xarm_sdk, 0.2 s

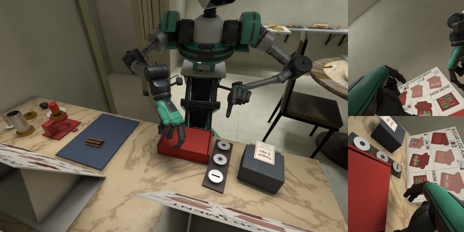R 660 -105 111, 18 -20 -96, 60 80 -6, 72, tips 15 3 125, 24 92 126, 6 88 125, -10 40 66, -22 39 59. L 517 109 162, 90 -24 -37, -38 0 -92, 50, tips 15 -2 125, 15 -90 126, 6 -44 74, -10 -40 66, -21 -39 60. Base. Camera 1052 -20 512, -78 -13 -61, -16 99 0
right.set_servo_cartesian([659.9, -104.9, 111.0, -176.6, 15.6, 144.2])
right.set_gripper_position(635)
right.move_thumb(14.9, 3.3, 124.7)
right.move_index(23.5, 91.5, 126.0)
right.move_middle(6.2, 88.4, 125.4)
right.move_ring(-9.7, 39.9, 65.7)
right.move_little(-21.5, 38.9, 59.3)
left.set_servo_cartesian([516.8, 108.9, 161.8, -111.7, -5.3, -102.7])
left.set_gripper_position(446)
left.move_thumb(15.1, -1.7, 124.7)
left.move_index(15.1, -90.2, 125.5)
left.move_middle(6.4, -43.8, 74.5)
left.move_ring(-10.0, -40.2, 66.1)
left.move_little(-21.4, -39.1, 59.7)
base.move(0.0, 0.0, 0.0)

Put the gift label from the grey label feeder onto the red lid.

right.set_servo_cartesian([657.2, -107.5, 111.5, -176.7, 14.0, 146.7])
right.set_gripper_position(553)
right.move_thumb(14.9, 7.3, 124.7)
right.move_index(23.5, 83.5, 126.0)
right.move_middle(6.2, 83.4, 125.4)
right.move_ring(-9.7, 39.9, 65.8)
right.move_little(-21.5, 38.9, 59.4)
left.set_servo_cartesian([525.9, 134.4, 157.2, -112.4, -6.1, -103.1])
left.set_gripper_position(393)
left.move_thumb(15.1, -5.0, 124.5)
left.move_index(15.1, -85.2, 125.6)
left.move_middle(6.6, -43.8, 74.7)
left.move_ring(-9.8, -40.2, 66.6)
left.move_little(-20.9, -39.1, 60.2)
